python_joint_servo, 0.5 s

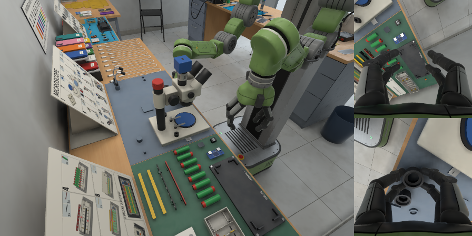R joints -17 17 22 67 130 135 118, 547 -53 24, 0 0 -100, 87 49 0, 30, tips 18 -22 147, 18 24 147, -18 24 147, -18 -23 147. L joints 18 4 79 36 104 165 56, 527 343 200, -1 0 -100, -86 50 1, 59, tips 18 38 147, 18 -37 147, -18 -38 147, -18 38 147. Torso joints 690. Base. Camera 892 616 614, -31 -65 -70, -90 43 0
right.servo_j([-0.299, 0.293, 0.392, 1.173, 2.269, 2.351, 2.056])
right.gripper.move(0.030)
right.move_thumb(0.018, -0.022, 0.147)
right.move_index(0.018, 0.024, 0.147)
right.move_middle(-0.018, 0.024, 0.147)
right.move_ring(-0.018, -0.023, 0.147)
left.servo_j([0.313, 0.064, 1.378, 0.622, 1.820, 2.882, 0.984])
left.gripper.move(0.059)
left.move_thumb(0.018, 0.038, 0.147)
left.move_index(0.018, -0.037, 0.147)
left.move_middle(-0.018, -0.038, 0.147)
left.move_ring(-0.018, 0.038, 0.147)
torso.move(0.690)
base.move(0.000, 0.000, 0.000)

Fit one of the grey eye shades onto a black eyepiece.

right.gripper.move(0.010)
right.move_thumb(0.018, 0.000, 0.137)
right.move_index(0.018, -0.009, 0.132)
right.move_middle(-0.018, -0.010, 0.131)
right.move_ring(-0.018, 0.010, 0.132)
left.move_index(0.018, -0.038, 0.147)
